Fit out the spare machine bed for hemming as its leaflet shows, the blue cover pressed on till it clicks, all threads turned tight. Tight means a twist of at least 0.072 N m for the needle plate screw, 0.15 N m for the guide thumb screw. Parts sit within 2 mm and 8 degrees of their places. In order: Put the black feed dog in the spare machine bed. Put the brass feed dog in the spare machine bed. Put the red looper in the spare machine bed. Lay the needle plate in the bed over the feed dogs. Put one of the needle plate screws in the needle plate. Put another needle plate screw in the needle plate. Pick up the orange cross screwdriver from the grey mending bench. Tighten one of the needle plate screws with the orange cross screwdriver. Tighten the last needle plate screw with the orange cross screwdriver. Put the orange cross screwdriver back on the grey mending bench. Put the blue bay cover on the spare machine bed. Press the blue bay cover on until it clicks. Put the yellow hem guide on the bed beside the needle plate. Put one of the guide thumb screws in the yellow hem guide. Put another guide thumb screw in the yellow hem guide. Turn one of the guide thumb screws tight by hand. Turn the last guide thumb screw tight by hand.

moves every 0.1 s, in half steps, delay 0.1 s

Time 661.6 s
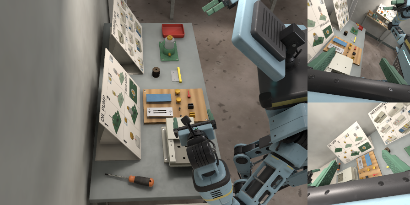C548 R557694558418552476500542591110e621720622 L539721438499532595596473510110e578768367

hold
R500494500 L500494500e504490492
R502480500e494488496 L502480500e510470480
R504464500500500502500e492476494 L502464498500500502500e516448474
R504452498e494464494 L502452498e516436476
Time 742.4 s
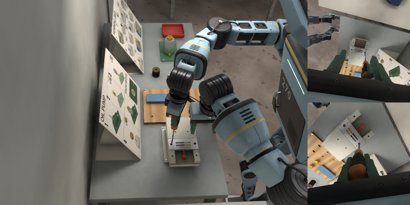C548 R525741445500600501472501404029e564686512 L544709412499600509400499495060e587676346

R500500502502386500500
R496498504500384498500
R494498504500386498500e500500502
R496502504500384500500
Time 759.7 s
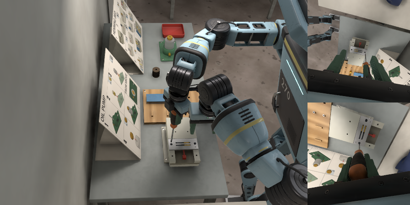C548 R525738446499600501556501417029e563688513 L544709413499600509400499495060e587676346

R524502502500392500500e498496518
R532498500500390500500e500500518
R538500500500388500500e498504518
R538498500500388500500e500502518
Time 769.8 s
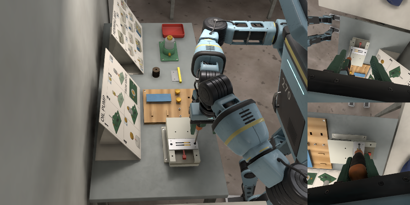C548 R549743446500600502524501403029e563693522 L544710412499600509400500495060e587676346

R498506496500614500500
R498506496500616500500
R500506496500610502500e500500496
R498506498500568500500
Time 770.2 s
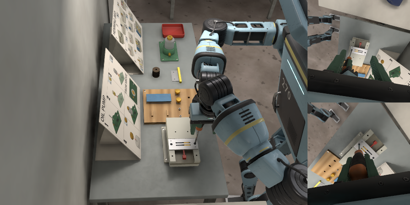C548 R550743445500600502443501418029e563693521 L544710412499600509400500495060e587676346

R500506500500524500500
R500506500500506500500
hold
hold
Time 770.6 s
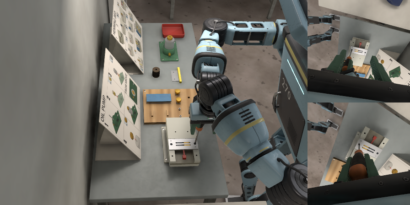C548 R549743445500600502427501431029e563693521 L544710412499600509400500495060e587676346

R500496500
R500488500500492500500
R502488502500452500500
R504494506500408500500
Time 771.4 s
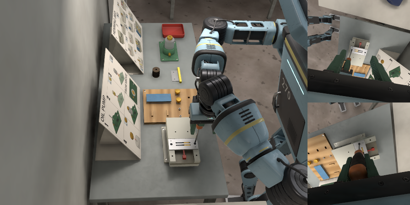C548 R550741446500600501508501400029e563692522 L544710412499600509400500495060e587676346

R498500502502386500500e500496502
R498500502502386500500
R498500502500386500500
R494500502500384498500e500498502
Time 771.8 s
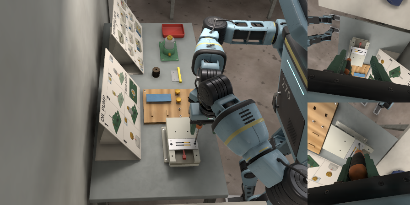C548 R549741447499600502581501442029e563692523 L544710412499600509400500495060e587676346

R492500502500386498500
R494498500500386500500
R494500498500384500500e500498496
R496500496500384500500
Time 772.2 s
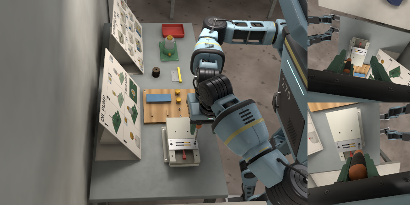C548 R548741448500600501599500513029e563692523 L544710412499600509400500495060e587676346

R496500496500386500500
R498500496500386500500e500498494
R498500494500384500500
R498500494500386500500
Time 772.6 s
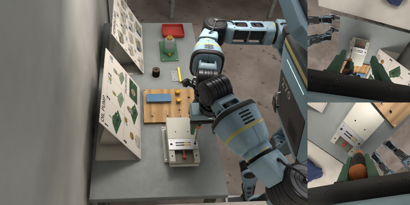C548 R547741447500600501543499590029e563692522 L544710412499600509400500495060e587676346

R502500496500386500500e500498494
R502500496500386500500
R504500496500386500500
R502500496500394498500
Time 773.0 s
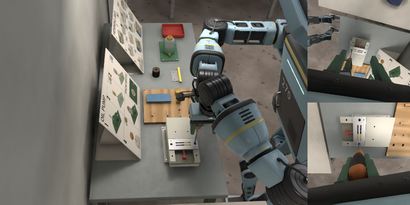C548 R547741445500600501460499592029e563692521 L544710412499600509400500495060e587676346

R502498496500432500500
R500500498500476500500
hold
hold
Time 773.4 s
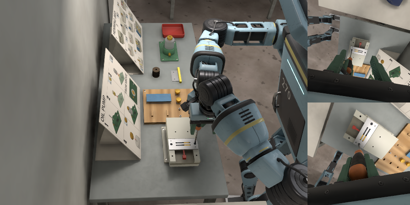C548 R547741445500600501426499568029e563693520 L544710412499600509400500495060e587676346

R502508500e500496502
R500516500500508500500
R498514502500548500500
R496508504500592500500
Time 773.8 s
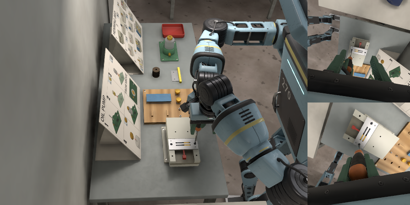C548 R547743445500600502432499573029e563693520 L544710413499600509400500495060e587676346

R496506504500610500500
R496506506500614500500e500502506
R500506506500616502500
R502506506500616502500
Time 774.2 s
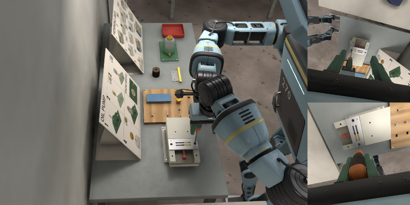C548 R547743446501600501507499600029e563693521 L544710412499600509400500495060e587676346

R500506506500616500500e498502506
R502506504500618500500
R502506504500616500500
R504506504500616500500
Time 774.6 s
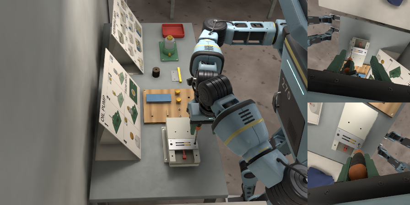C548 R547743447500600502580499559029e563693522 L544710413499600509400500495060e587677346

R504506502500616500500e500502506
R506506502500610502500
R504506500500584500500
R502506500500556500500
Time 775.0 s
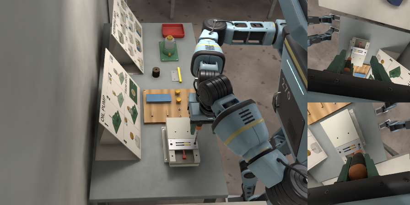C548 R549743447499600501598501482029e563694523 L544710412499600509400500495060e587677346

R502506500500542500500
R502506500500538500500
R502506500500536500500
R502506500500540500500
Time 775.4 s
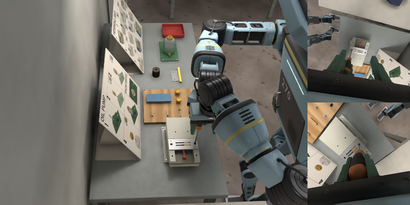C548 R549743447500600501588501452029e563694523 L544710412499600509400500495060e587676346

R502506498500568500500e502500500
R504506498500598500500
R502506496500612500500
R502506496500614500500
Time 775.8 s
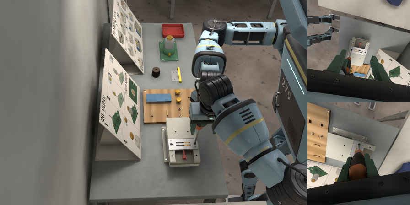C548 R550743447499600501547501412029e563694523 L544710412499600509400500495060e587676346

R500506494500616500500e500502496
R500506494500614500500
R498506494500616500500
R496506496500610500500
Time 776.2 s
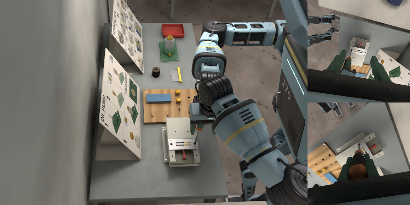C548 R550743445500600502463502407029e563695521 L544710412499600509400500495060e587676346

R498506500498572500500
R502506498500528502500
Re500496500
hold
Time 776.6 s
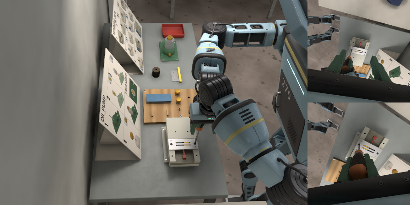C548 R550743445499600502427501431029e563696520 L544710413499600509400500495060e587676346

hold
R500496500
R498488504498492498500
R500488506498452498500
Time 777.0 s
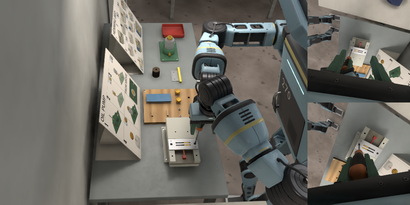C548 R550742445500600502428501431029e563695520 L544710412499600509400500495060e587676346

R504494504500410500500
R502500502502390500500e500494502
R500500504502386500500
R496500506500386498500
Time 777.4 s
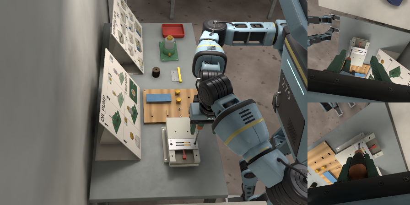C548 R550741446500600502486502401029e563694521 L544710412499600509400500495060e587676346

R496500506500384498500
R498500506500386500500e500494506
R498500504500386500500
R496498504500386500500
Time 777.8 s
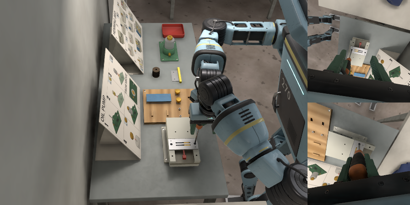C548 R549741447500600501567501426029e563694523 L544710413499600509400500495060e587676346

R496500504500386500500
R496500498502386500500e500494498
R494500498502386500500
R494500498500386500500
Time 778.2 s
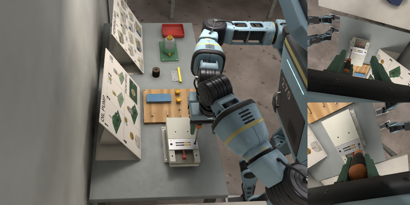C548 R548741447500600502600500503029e563694523 L544710413499600509400500495060e587676346

R494500496500386498500
R496500498500384500500e500494494
R498500496500384500500
R498498494500384500500
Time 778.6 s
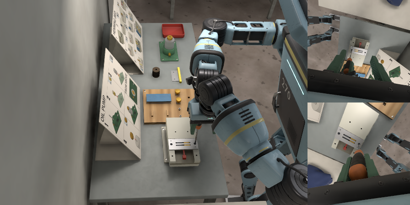C548 R547741447500600501562499578029e563693522 L544710412499600509400500495060e587676346

R500500494500386500500
R500500496500386500500e500496496
R502500496500384500500
R502500496500386500500
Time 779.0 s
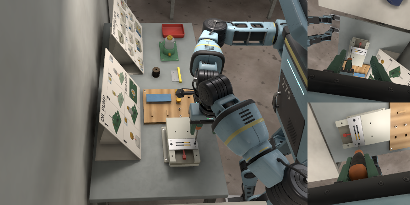C548 R547741446500600501480499598029e563693521 L544710412499600509400500495060e587676346

R502500496500396498500
R500500496500434498500e500494496
R500500498500476500500
hold
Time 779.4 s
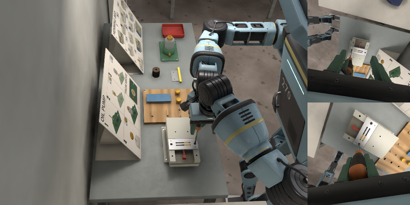C548 R547741445500600501427499568029e563693520 L544710412499600509400500495060e587676346

hold
R502510500
R504518500500508500500
R502514502500548500500
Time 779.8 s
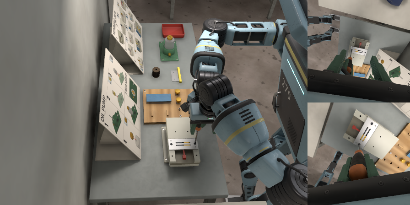C548 R548742445500600501427499569029e563693520 L544710412499600509400500495060e587676346

R500506502500590500500
R496508504500612498500
R496508504500616498500e500504506
R500508504500616500500e500502508
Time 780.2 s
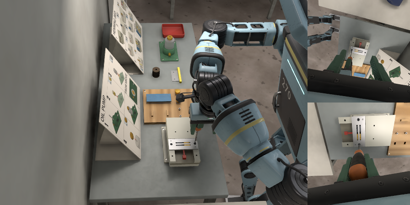C548 R547743446500600502486498599029e563694520 L544710413499600509400500495060e587676346

R502508504500614500500e500506508
R502508506498616500500e500508508
R504508506498610500500e500508508
R504508500500582500500e500506504
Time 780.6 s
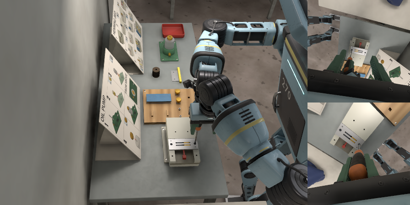C548 R548743447499600501566499575029e563694522 L544710413499600509400500495060e587676346

R500508500500554498500
R500508502498542498500
R502508502498540500500
R502508500500538500500
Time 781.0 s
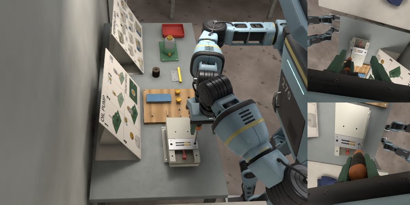C548 R548743447500600501591500542029e563695522 L544710412499600509400500495060e587676346

R502508498500542500500
R504508498500568500500
R504508502498596500500e500504504
R504508500498612500500e500504506
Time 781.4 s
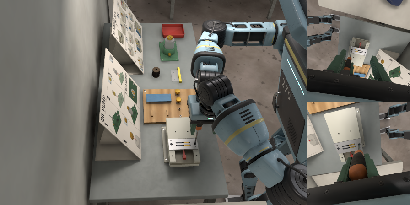C548 R548743447499600502600501499029e563695522 L544710412499600509400500495060e587676346

R504508500498614500500e500508502
R504508500498616500500e500508500
R504508498498616500500e500508500
R502508496500614500500e500508496
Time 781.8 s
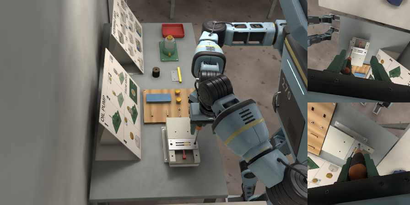C548 R549743447499600501564501424029e563696523 L544710412499600509400500495060e587676346

R502508494500614500500e500508494
R500508494500618500500e502508496
R500508498498618500500e502510496
R498508498498614500500e500510498
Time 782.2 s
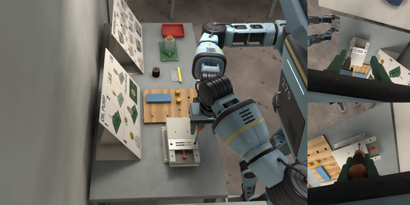C548 R550743446500600502484502401029e563696521 L544709412499600509400500495060e587676346

R498508496500610500500e500508496
R498508498500572500500
R500508500500528500500
hold
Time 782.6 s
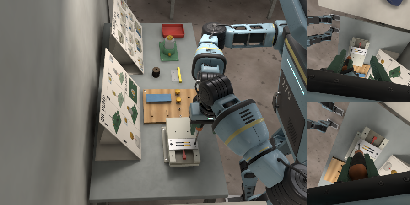C548 R550743445500600501428501431029e563697520 L544710412499600509400500495060e587676346

hold
R498498502
R498490502500492498500
R502488504500452500500
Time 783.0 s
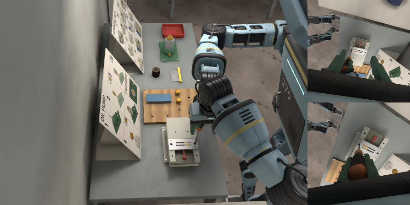C548 R550743445500600501428501431029e563697521 L544710412499600509400500495060e587676346

R502492504500408500500
R502498502502388500500
R502500502502386500500e500492504
R496500504500386498500
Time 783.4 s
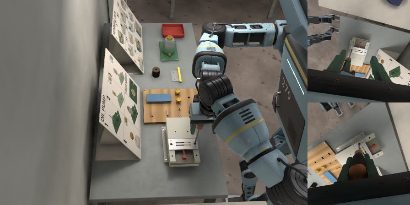C548 R550741446499600502487502401029e563697521 L544710413499600509400500495060e587676346

R496500506500386498500
R498500506500386500500
R496500504500386500500e500492504
R496500500502386500500
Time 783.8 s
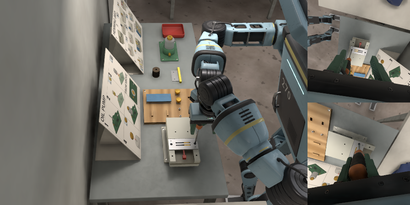C548 R549741447500600501559501419029e563696522 L544710412499600509400500495060e587676346

R496500498502386500500
R498500500500386500500
R494500500500386498500e500496502
R492500500500386498500
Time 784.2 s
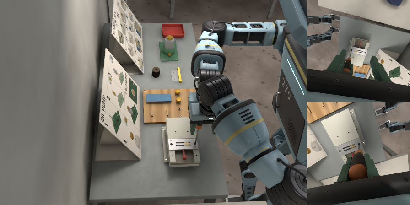C548 R548741447500600501600500503029e563695522 L544710412499600509400500495060e587676346

R498500496500386500500
R500500496500386500500
R498500496500386500500e500494496
R498500496500384500500
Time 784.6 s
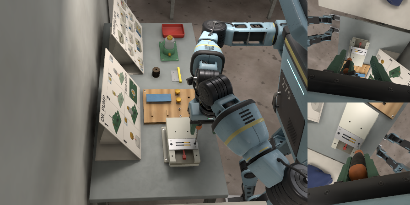C548 R548741447500600501563499578029e563695522 L544710412499600509400500495060e587676346

R500500496500384500500
R502500496500386500500
R500500496500384498500e500494496
R500500496500386498500
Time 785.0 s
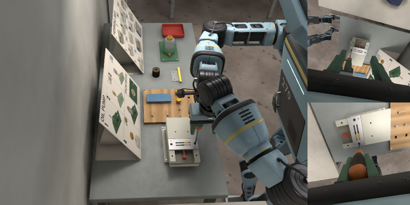C548 R548741446500600501480499598029e563694521 L544710412499600509400500495060e587676346

R502500496500394500500
R502500498500434500500
R502500500500478500500
R502500500500496500500
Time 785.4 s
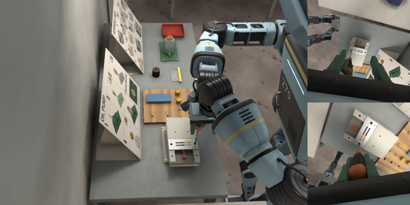C548 R548741445500600502427499569029e563694520 L544710412499600509400500495060e587676346

hold
R500502500
R498510498
R498516498500508500500
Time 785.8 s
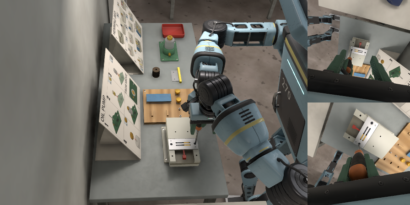C548 R548742445500600501427499568029e563694520 L544710412499600509400500495060e587676346

R498512500500548500500
R496506502500590500500e500500504
R496506504500610500500
R498506508498616500500
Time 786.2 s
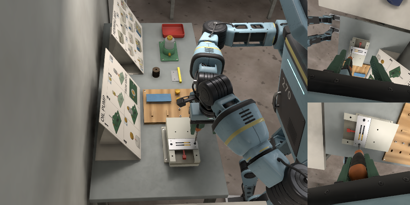C548 R547743445500600502464498593029e563695520 L544710413499600509400500495060e587676346

R500506504500618502500
R500506504500616500500e500504506
R500508504500614500500
R502508506498616500500
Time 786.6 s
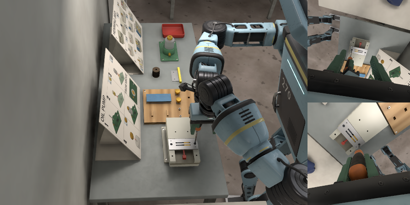C548 R547743446500600502548499588029e563695521 L544710413499600509400500495060e587676346

R504508506498616500500
R504508506498618500500e500504508
R506508502500618500500e500502504
R506508500500616500500e500506500
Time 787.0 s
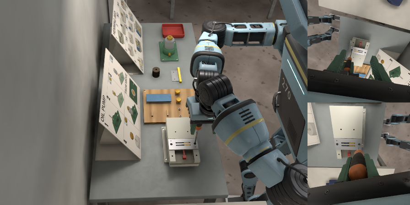C548 R548743447500600501598500519029e563696523 L544710413499600509400500495060e587676346

R506508500500614500500e500508500
R506508498500616500500e500508500
R504508496500616500500
R504508496500616500500
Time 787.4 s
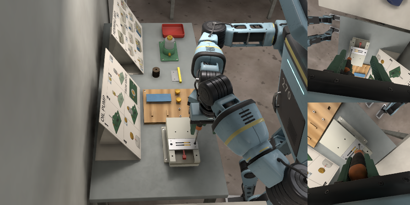C548 R549743447499600502579502438029e563697522 L544710413499600509400500495060e587676346

R504508498498616500500
R502508496498618500500
R502508496498618500500e500506496
R500508494500614500500e500504496
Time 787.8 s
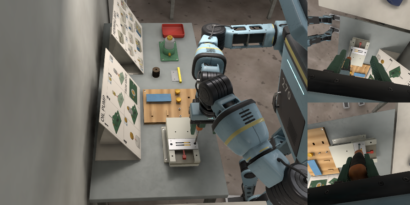C548 R550743446499600502503502400029e563699521 L544710413499600509400500495060e587676346

R498508494500616500500e500508494
R498508496498610500500e502510496
R498508498498568500500
hold
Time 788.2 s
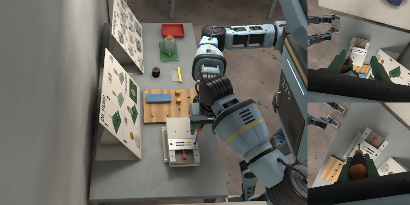C548 R550743445499600502431501428029e563699520 L544709412499600509400500495060e587676346

R500508500500504500500
hold
hold
R500498500
R502490500500492500500
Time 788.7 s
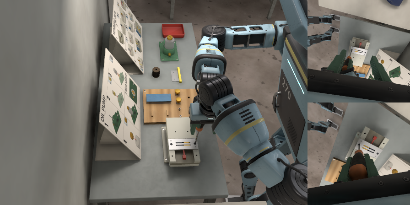C548 R550743445499600502428501431029e563699520 L544710412499600509400500495060e587676346

R500488502500452498500
R500492504500410498500
R502498506500390500500
R502500506500386500500e498492508
